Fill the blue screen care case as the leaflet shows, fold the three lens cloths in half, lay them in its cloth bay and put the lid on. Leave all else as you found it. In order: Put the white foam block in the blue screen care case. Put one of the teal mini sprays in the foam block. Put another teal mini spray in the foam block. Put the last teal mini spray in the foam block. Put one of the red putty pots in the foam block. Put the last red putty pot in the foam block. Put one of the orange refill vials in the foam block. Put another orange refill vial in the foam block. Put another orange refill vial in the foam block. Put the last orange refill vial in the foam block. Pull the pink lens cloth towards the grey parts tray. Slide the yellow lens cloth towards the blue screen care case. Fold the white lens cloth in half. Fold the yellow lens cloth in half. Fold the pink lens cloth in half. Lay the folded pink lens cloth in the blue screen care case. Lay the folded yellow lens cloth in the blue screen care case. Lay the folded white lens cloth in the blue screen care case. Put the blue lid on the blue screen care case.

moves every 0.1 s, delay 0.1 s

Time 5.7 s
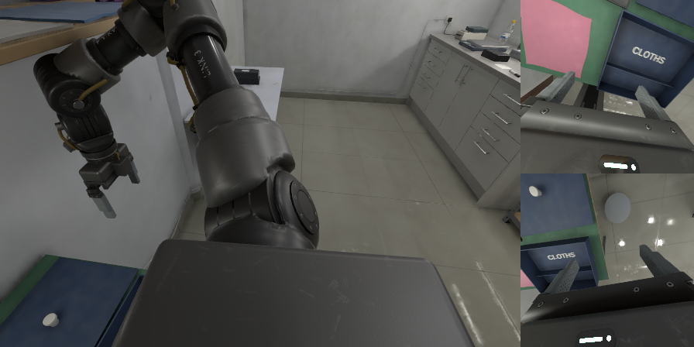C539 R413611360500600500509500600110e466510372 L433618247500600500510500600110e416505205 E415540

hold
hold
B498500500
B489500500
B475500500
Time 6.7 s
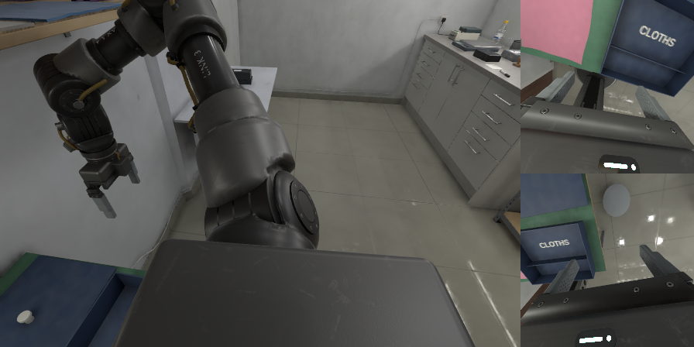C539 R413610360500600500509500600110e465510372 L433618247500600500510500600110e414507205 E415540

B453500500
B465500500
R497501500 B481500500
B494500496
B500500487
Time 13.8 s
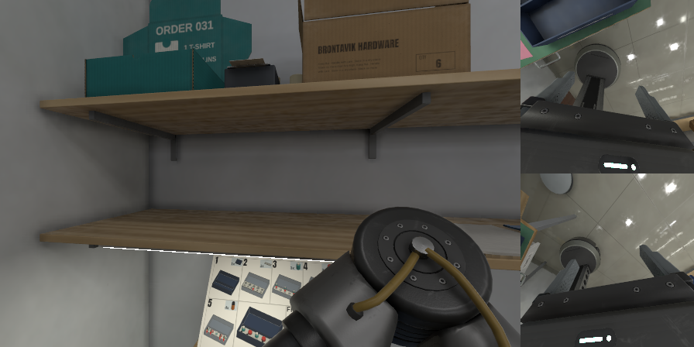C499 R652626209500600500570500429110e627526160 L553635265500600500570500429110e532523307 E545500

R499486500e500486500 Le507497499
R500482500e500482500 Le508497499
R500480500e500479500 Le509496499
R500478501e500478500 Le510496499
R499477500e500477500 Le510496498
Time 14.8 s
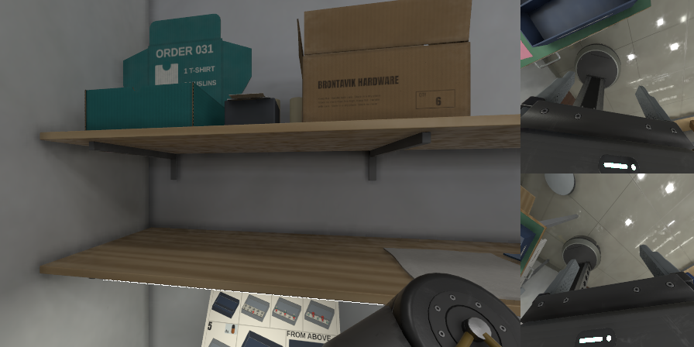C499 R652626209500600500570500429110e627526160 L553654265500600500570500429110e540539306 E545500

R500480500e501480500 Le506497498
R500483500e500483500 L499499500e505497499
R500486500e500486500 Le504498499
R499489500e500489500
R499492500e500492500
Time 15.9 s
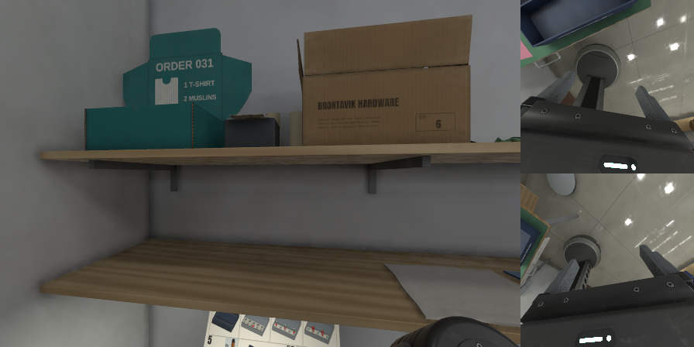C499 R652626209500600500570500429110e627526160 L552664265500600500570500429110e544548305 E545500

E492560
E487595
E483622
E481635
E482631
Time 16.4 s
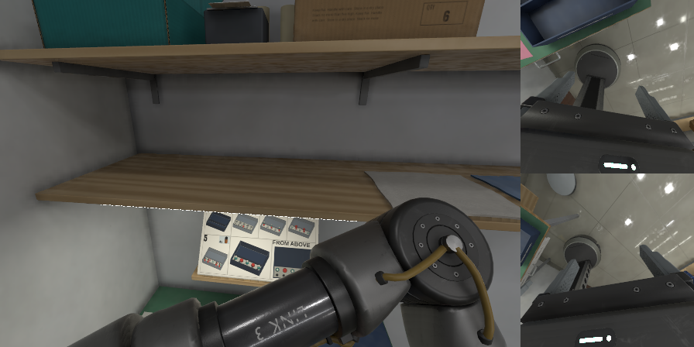C522 R653617217500600500574500433110e631517167 L550655268500600500574500433110e539539308 E542522

E485610
E489577
hold
hold
hold
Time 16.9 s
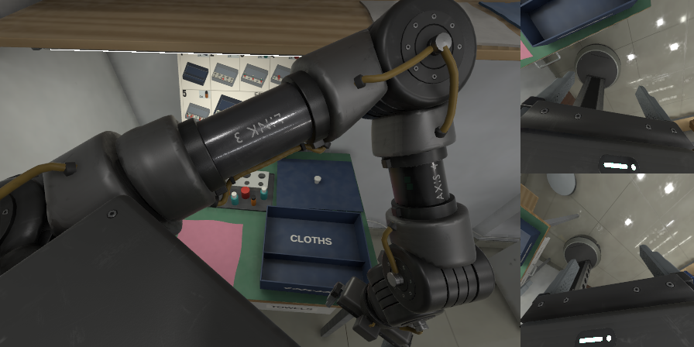C549 R653607232500600500578500438110e635507181 L547645276500600500578500438110e534529315 E538549

hold
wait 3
L500500499
L501500497499498499500
L503501491497495498500
L505501485494492497500
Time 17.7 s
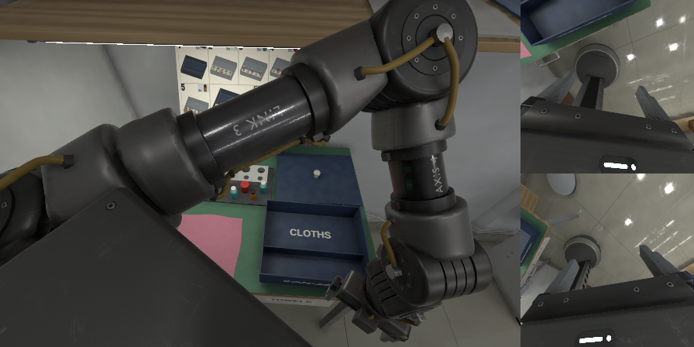C549 R653607233500600500579500438110e635507182 L548645276501600499579499439110e534529315 E538550

L508501478491488496500
L511501472489484496500
L514500466486480495500
L516497462484475495500e496526517
L519494459480471495500
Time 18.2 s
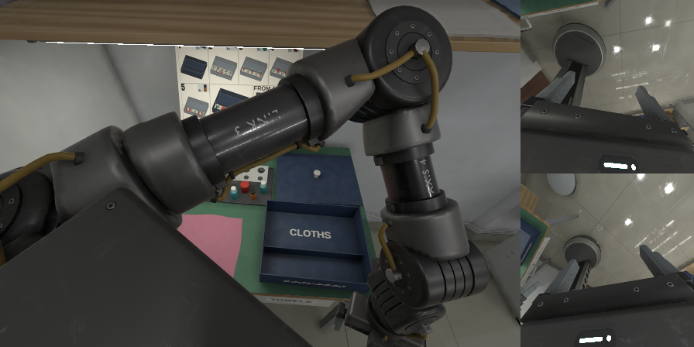C549 R653607233500600500579500438110e635507182 L553645264509598484591485462110e533534318 E538550

L522490458477467497500
L526487458475464498500
L529482460472459500500e490541519
L532478464469456502500e487546519
L535474471465453504500e483550519
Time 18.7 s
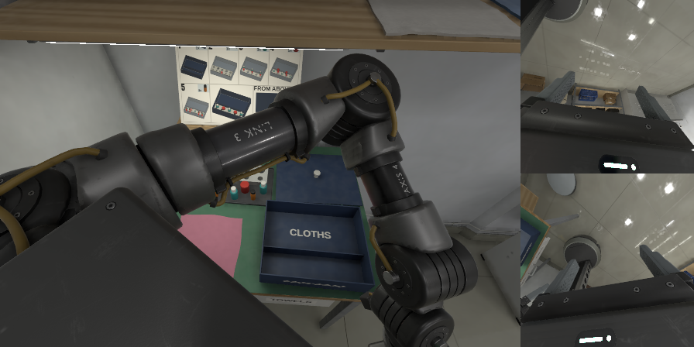C549 R653607233500600500579500438110e635507182 L564640244529586458595480526110e530550327 E538550

L537472480462450507500e481551516
L539471491459447510500e477556515
L539472503456445512500
L539476516453444514500
L536482529452444516500
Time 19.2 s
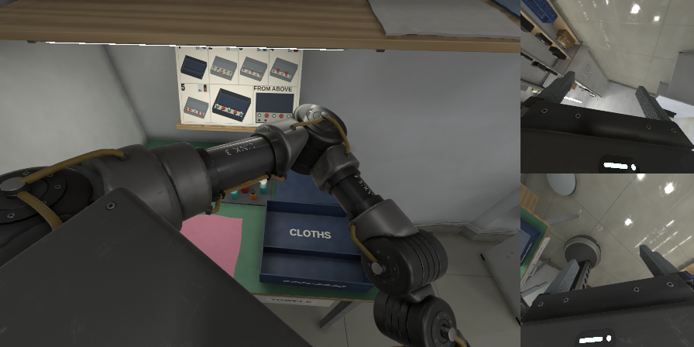C549 R653607233500600500579500438110e635507182 L582627238560561449541532586110e521574334 E538550

L534488540450442516500
L531491549449441515500
L527494556449441513500e471547493
L521497562449441511500e475539492
L513504566450441509500e477534490
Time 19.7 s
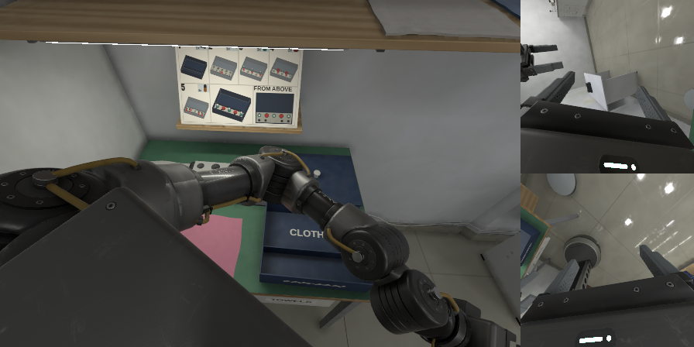C549 R653607233500600500579500438110e635507182 L597622259585547476460587530110e506599335 E538550

L504512569450440507500e476534488
L493520569452440506500e476531487
L483526567453440505500e477529487
L474531563456441503500e477526487
L466535558459441502500
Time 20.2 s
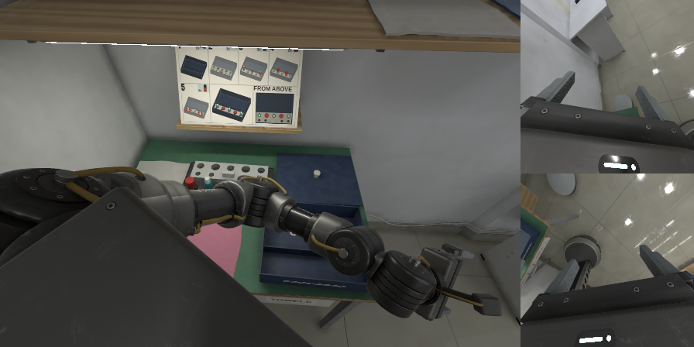C549 R653607233500600500579500438110e635507182 L596630291580556520475561425110e495616329 E538550

L460539550463443502500
L455539542467445502500e480517489
L453538535472447501500e481516490
L451536528476450501500
L451534522479453502500
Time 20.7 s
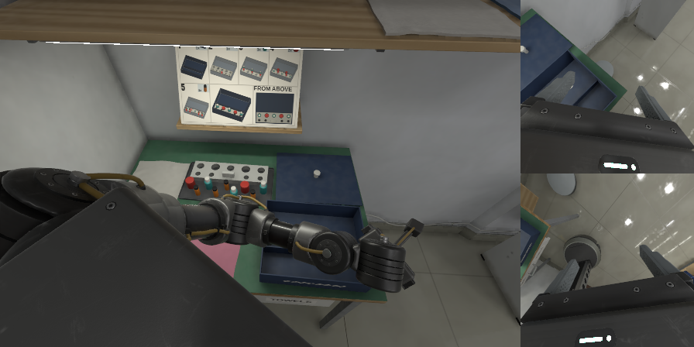C549 R653607233500600500579500438110e635506182 L576648313548577542554512417110e483626323 E538550

L453530515482457503500
L456527511485460503500e485510489
L461523507489465503500e487509489
L465519504491470503500
L470515502493476503500
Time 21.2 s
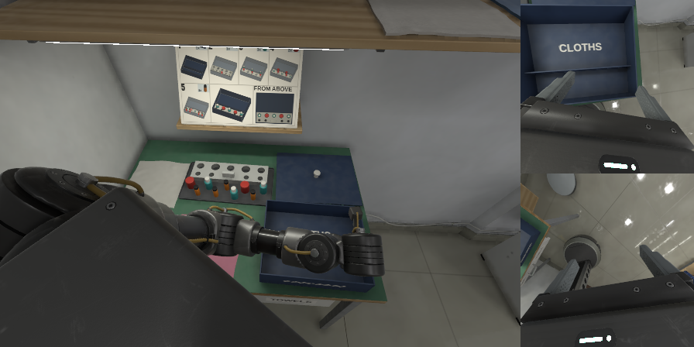C549 R653607233500600500579500438110e635507182 L555662319516590541594498467110e475632317 E538550

L476512500495481502500
L482508500497486502500
L489505500498491501500
L495502500499496501500
L499501500
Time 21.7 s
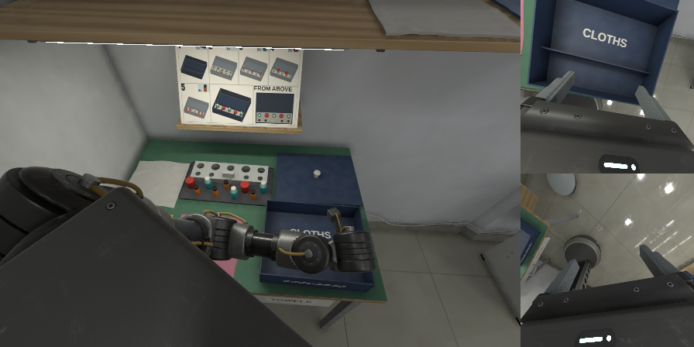C549 R653607233500600500579500438110e635507182 L546666319503593537600500492110e471634316 E538550

hold
hold
hold
L496500505
L491501510499500500500
L484501517498500500500
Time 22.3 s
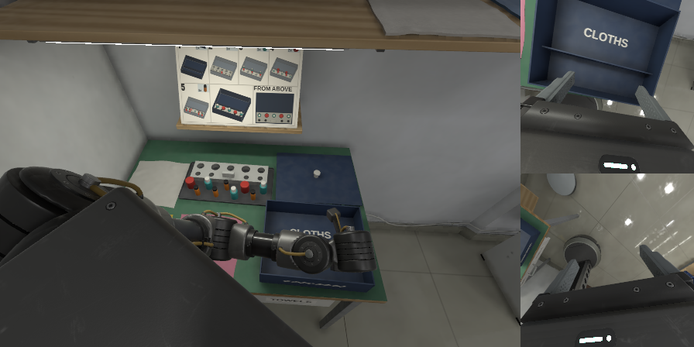C549 R653607233500600500579500438110e635507182 L546666320503593537600500492110e471634316 E538550

L479502522497500500496
L474502530497500500500
L470503534497500500494
L467503537497500500500
L466503538497500500500
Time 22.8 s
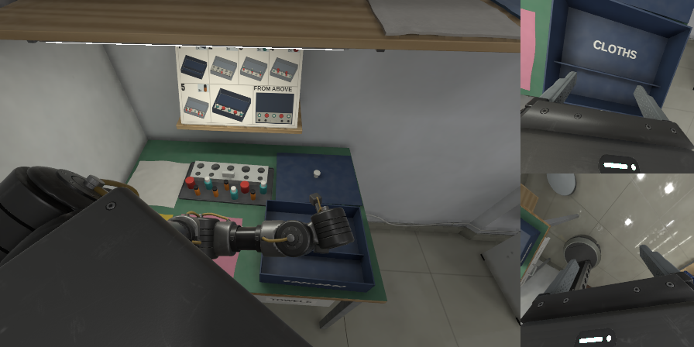C549 R653607233500600500579500438110e635507182 L536667331503594533600500492104e460637315 E538550

L466503539497501501500
L466503539497501501495
L467503538497500501500
L466503538497500500500
L467504538497500501500
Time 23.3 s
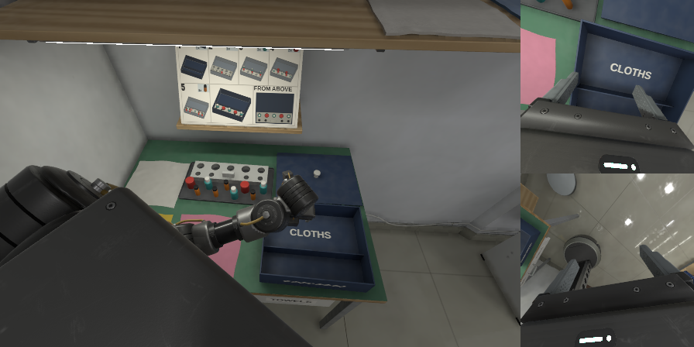C549 R653607233500600500579500438110e635507182 L520669349503596527600500491099e449639310 E538550

L466504539497500501496
L467505539497500501500
L467505538497500500500
L467506539497500500500
L468506538497500501495
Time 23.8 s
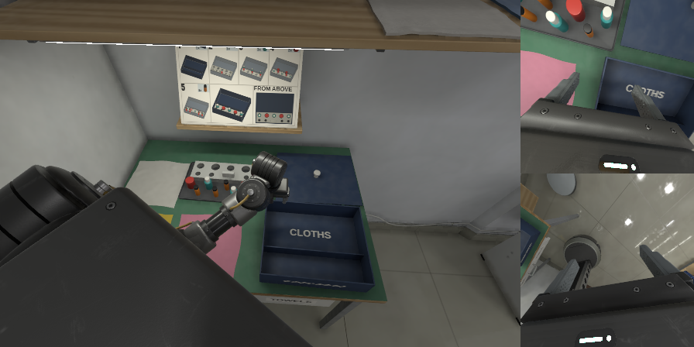C549 R653607233500600500579500438110e635507182 L504671368502598522600500491095e449641306 E538550

L467507539497500501500
L468507539498500501497
L468508539498500500500
L468508539498500500500
L467508539497500500500
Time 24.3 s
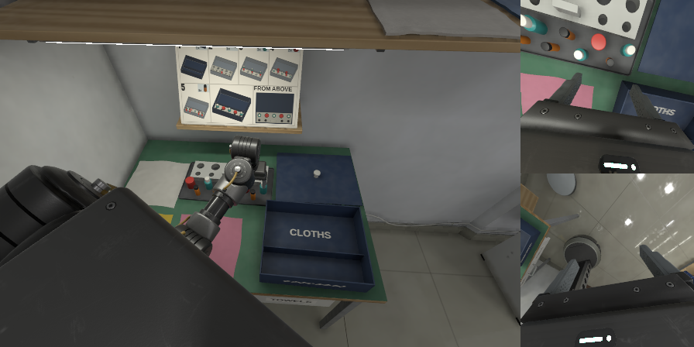C549 R653607233500600500579500438110e635507182 L488674386502599517600500491087e454639310 E538550

L468508539498500501495
L469508539498500501500
L470508537498501501500
L474507532
L478505526499500500500
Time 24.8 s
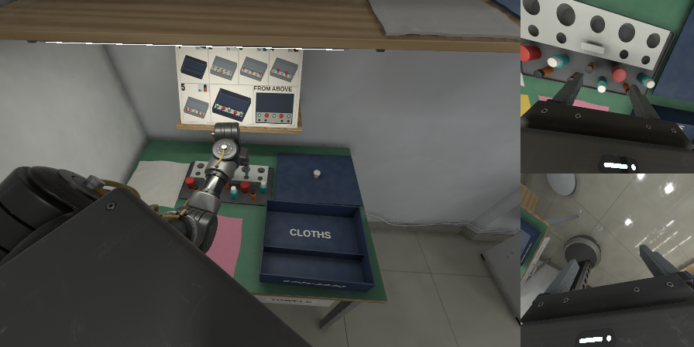C549 R653607233500600500579500438110e635507182 L473678404501599512600500490082e458634322 E538550

L484504519499500500500
L489502514499500500497
L494501507500500501497
hold
L500500500
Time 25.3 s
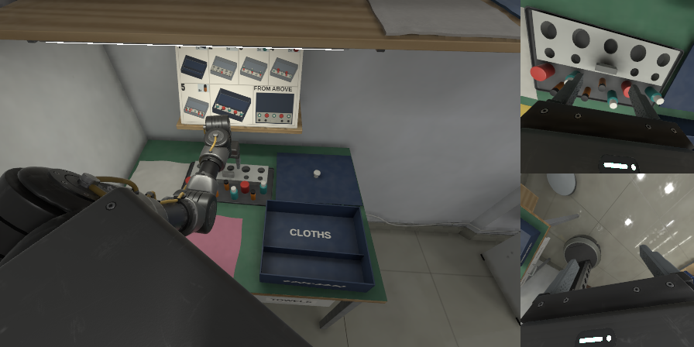C549 R653607233500600500579500438110e635507182 L466680413501599510599500490079e457629330 E538550

hold
hold
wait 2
L499506501
L499512503500500500495
L499520505
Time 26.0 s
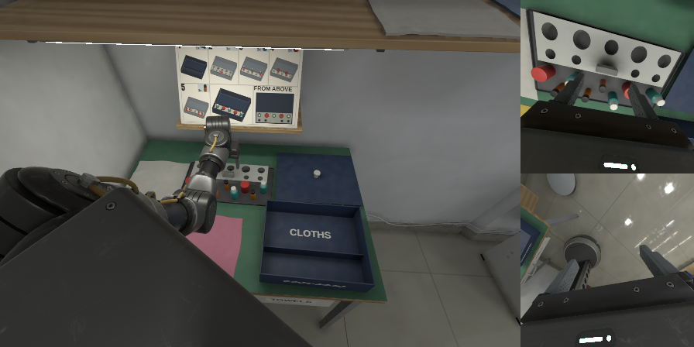C549 R653607233500600500579500438110e635507182 L466682413501599511599500490079e457629330 E538550

L499524507500500500493
L499526506
L499523505
L500520503
L499517501
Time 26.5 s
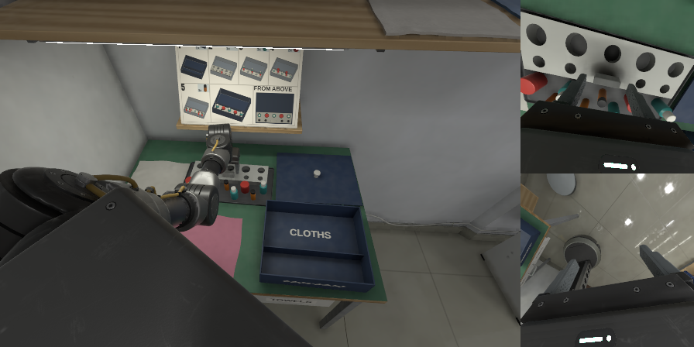C549 R653607233500600500579500438110e635507181 L465693415501599510599500490072e459626333 E538550

L500515500
L499512500500500500497
L500508501
hold
hold
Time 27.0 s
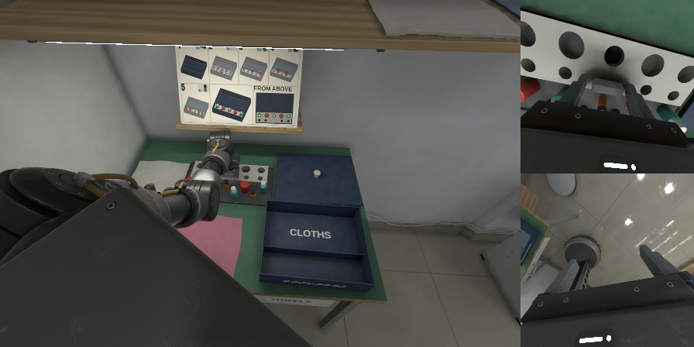C549 R653607233500600500579500438110e635507182 L465698416501599510599500490069e459624335 E538550

hold
hold
L500500499
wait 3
L500500500500500500460
L500500500500500500460
L500500500500500500460
hold
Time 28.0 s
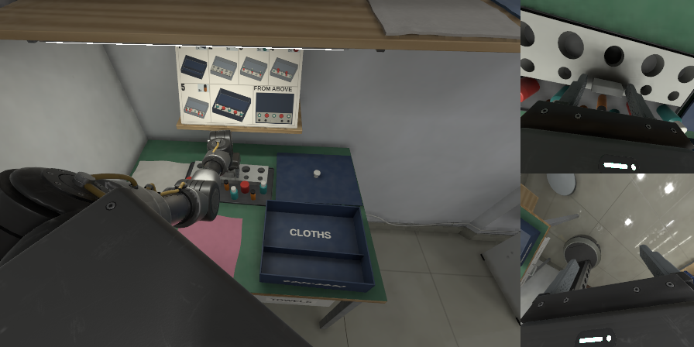C549 R653607233500600500579500438110e635507182 L465699416501599510599500490069e459624335 E538550

L499500500500500500460
L499500500500500500490
L500500500500500500490
L500500500500500500490
hold
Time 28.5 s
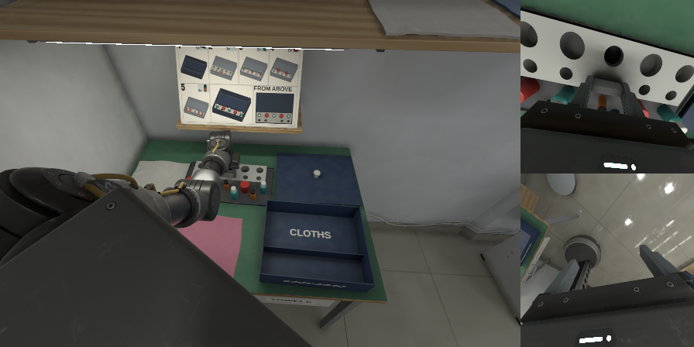C549 R653607233500600500579500438110e635507182 L465699416501599510599500490047e459624335 E538550

hold
hold
L500500500500500500490
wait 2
L500496500
L500492501
L500488501500500499490
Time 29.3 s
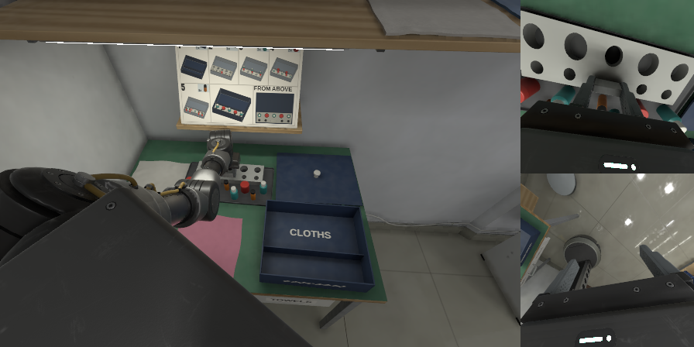C549 R653607233500600500579500438110e635507182 L465698416501599510599500490043e459624335 E538550

L500487501
L500483500
L500481500
L500482500
L500486500500500500490
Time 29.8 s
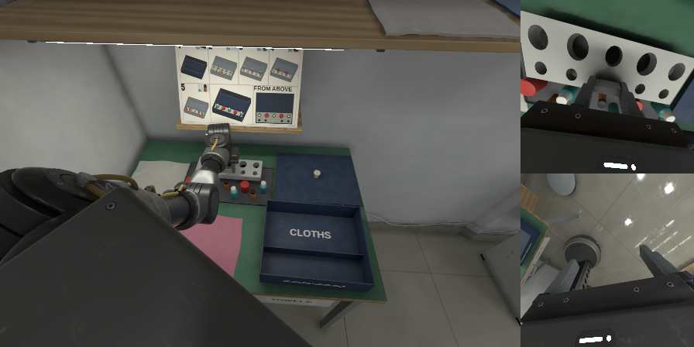C549 R653607233500600500579500438110e635507182 L465691416502599510599500490041e459625334 E538550

hold
hold
hold
hold
L500493500500500500505
L501486498
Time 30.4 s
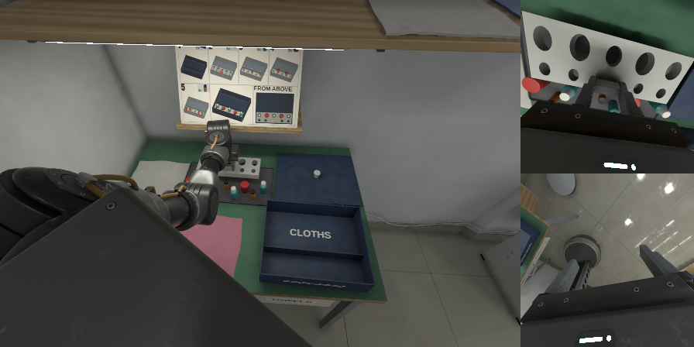C549 R653607233500600500579500438110e635507182 L465688416501599510599500490039e459626333 E538550

L502477496
L505473492
L513474482500500500505
L521480471
L528490461
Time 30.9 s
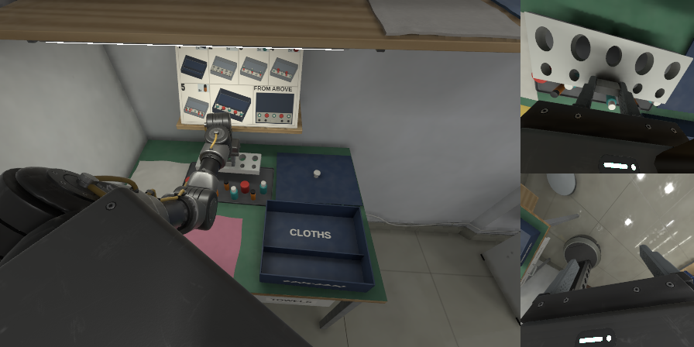C549 R653607233500600500579500438110e635507182 L467678413501599511599500490038e458628330 E538550

L531496458
L532500456
L533500456
L533501455
L533501455499500500505
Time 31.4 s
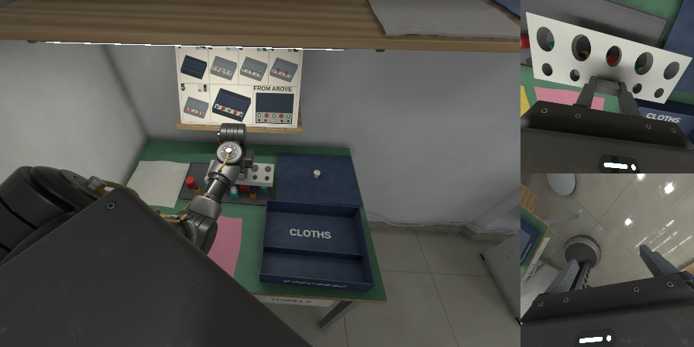C549 R653607233500600500579500438110e635507182 L481675394501599511599500490038e457636316 E538550

L532501455e497510474
L532500456e498509477
L533500455e497508479
L533500455e496506482
L532500456e497504485
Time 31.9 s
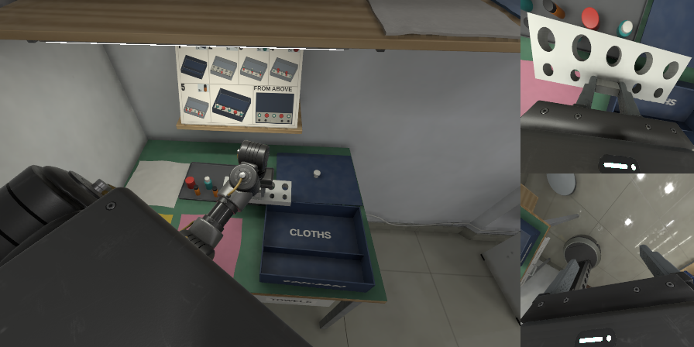C549 R653607233500600500579500438110e635507182 L496675373501599510599500490037e455641305 E538550

L532501456e498503487
L531501456e499503490
L532500456e501502492
L533500456500499500505e504502494
L532500457
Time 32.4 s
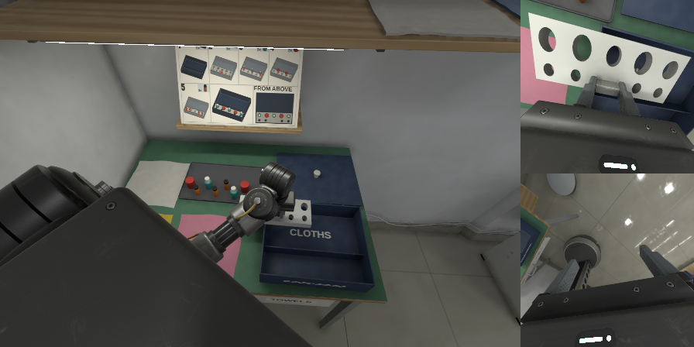C549 R653607233500600500579500438110e635507182 L511675352501599510599500490037e454643300 E538550

L532500456
L532499457
L532500457
L530500460
L527501464
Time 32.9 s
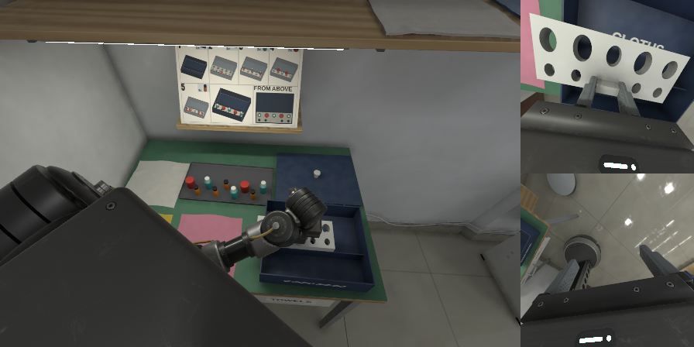C549 R653607233500600500579500438110e635507182 L526675331500599511600501491036e457643298 E538550

L523502469
L521503474
L519504476
L515504482
L511503487
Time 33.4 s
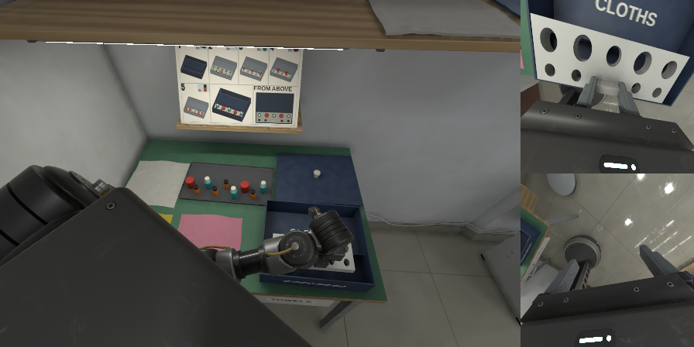C549 R653607233500600500579500438110e635507182 L538676317500599511600501491036e464642296 E538550

L506501493500500500505
hold
hold
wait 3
L500502500
L499505500
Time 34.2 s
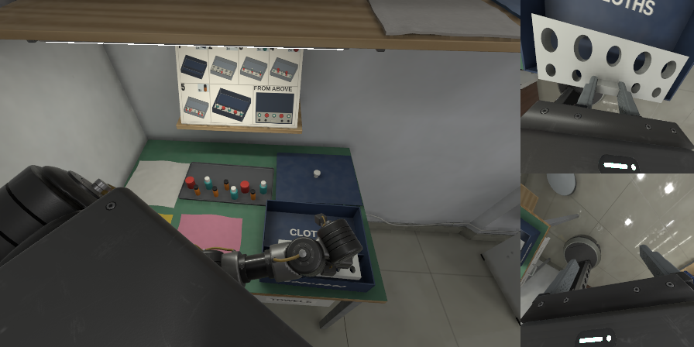C549 R653607233500600500579500438110e635507182 L540677313500599510600501491036e466642296 E538550

L499506501500501500500
L499507501
L499507500
L500509499
L500509500
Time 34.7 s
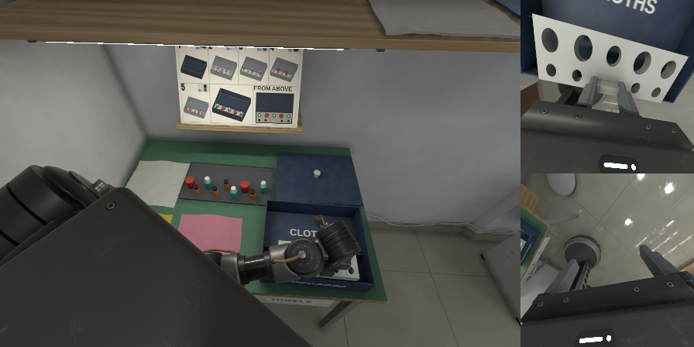C549 R653607233500600500579500438110e635507182 L540680313500599510599501490035e466642295 E538550

L500509500
L499509500
L499509499
L500509499
L500508500
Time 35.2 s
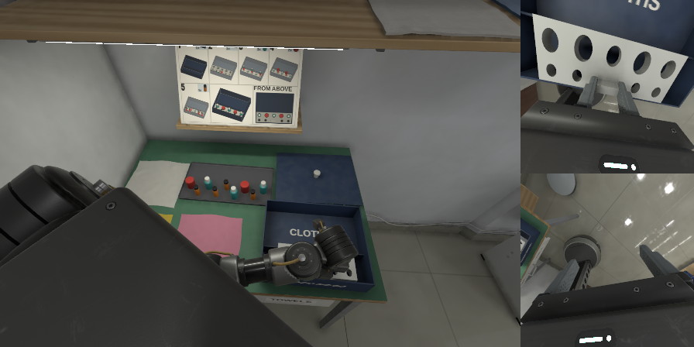C549 R653607233500600500579500438110e635507182 L540684313500599510599501490035e465643294 E538550

L500505500500500500505
hold
hold
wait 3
L500503500
L500506500
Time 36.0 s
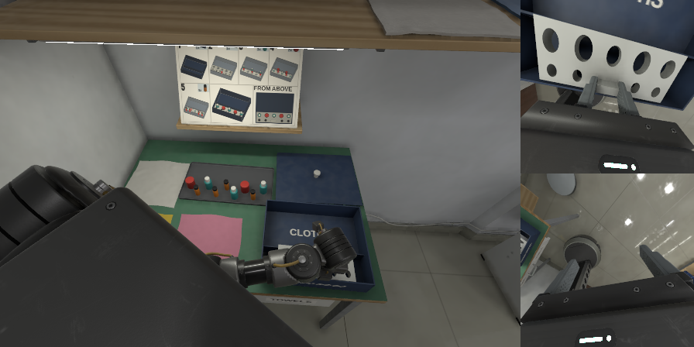C549 R653607233500600500579500438110e635507182 L540687313500599510600501490035e465643293 E538550

L500509500
L500510500
L500510500
L500510500
L499511500
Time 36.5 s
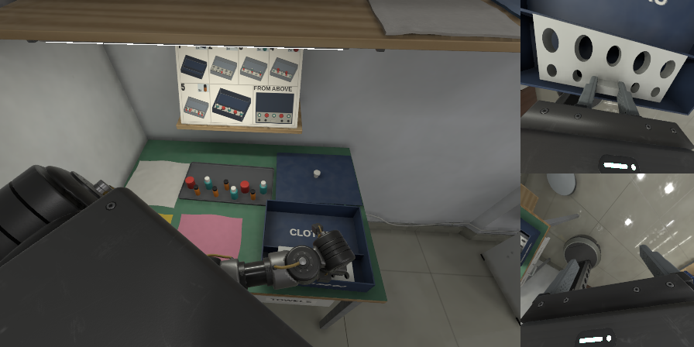C549 R653607233500600500579500438110e635507182 L540690313500599510600501490035e465643292 E538550

L499512500
L500511499
L500510500
L500508500
L500507500
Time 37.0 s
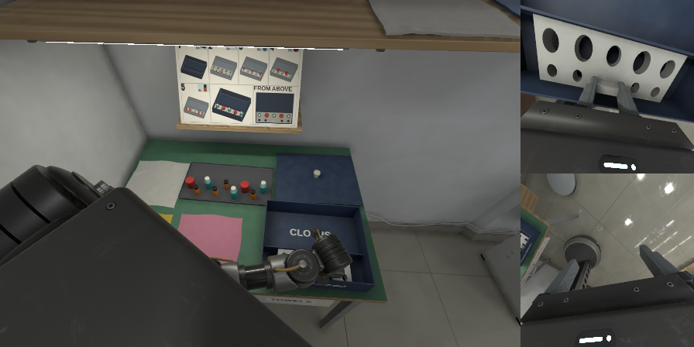C549 R653607233500600500579500438110e635507182 L540696313500599510600501490035e465643291 E538550

L500505500
L500504500
L499503500
hold
hold
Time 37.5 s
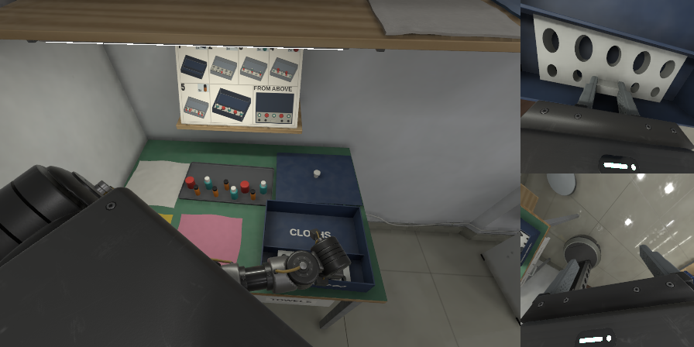C549 R653607233500600500579500438110e635507182 L540698313500599510599501490035e465643290 E538550

hold
L500500500500500500531
hold
hold
hold
hold
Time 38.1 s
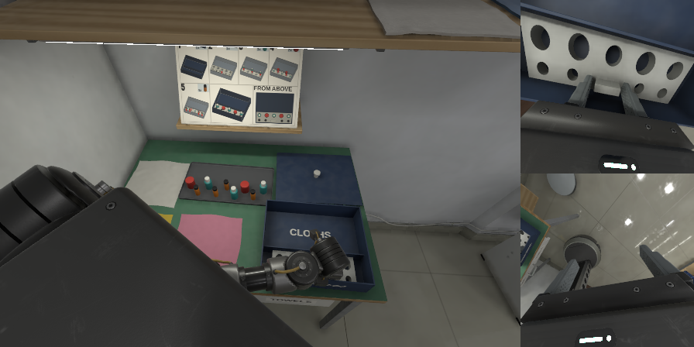C549 R653607233500600500579500438110e635507182 L540698313501599510600500490059e464644290 E538550

hold
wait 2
L500494500
L500488500
L500482500
L500479501500500500497
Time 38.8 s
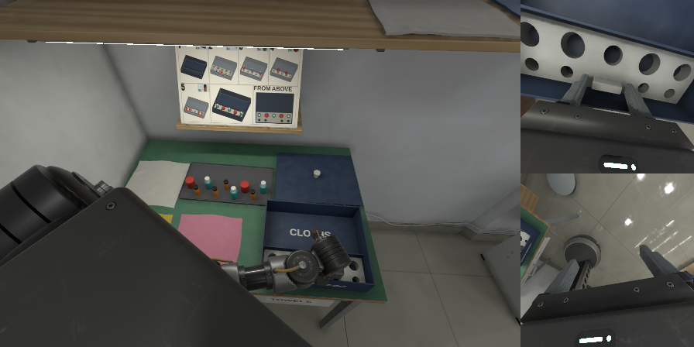C549 R653607233500600500579500438110e635507182 L540696313501599510600500490066e464643290 E538550

L499474502
L499472504
L499472506500500501496
L500473506500500501497
L500478505
